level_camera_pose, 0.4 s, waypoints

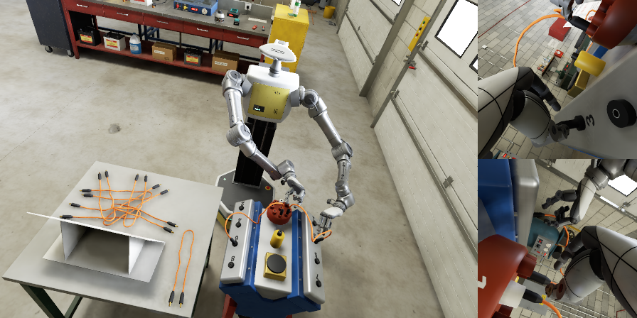R 427 1079 906, -45 14 -88, 88 -9 -46, 15, tips 15 29 134, 17 73 135, 7 47 80, -11 43 71. L 585 1146 798, -24 70 -67, 77 56 31, 15, tips 15 -29 134, 16 -73 135, 7 -46 80, -11 -44 71. Base. Camera 1200, 10 66 74, 99 -14 0
R607770477455514412588491454015t500500500i500500500m500500500r500500500 L646786449476570433577556531015t500500500i500500500m500500500r500500500 B500500500

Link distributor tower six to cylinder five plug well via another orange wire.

R578756496455514412588491454015m500500499 L662777460498591459594516530015m500500499
